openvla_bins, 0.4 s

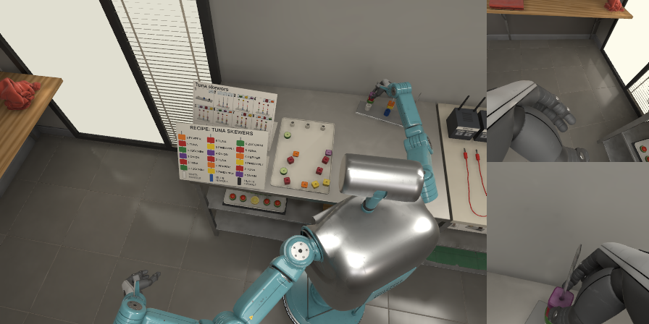R 661 -347 1698, -36 31 88, 43 -78 45, 15, tips 15 26 125, 15 68 125, 6 44 66. L -300 365 1082, 45 -19 87, 87 -13 -48, 36, tips 15 -21 125, 21 -72 126, 4 -72 125. Base. Camera 1433, -6 -52 -85

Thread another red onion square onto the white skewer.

126 117 110 128 128 128 58 128 123 128 128 132 128 128 128 129 128 128 128 128 128 128 96 128 128 128 128 128 128 128 128 128 128 128 128
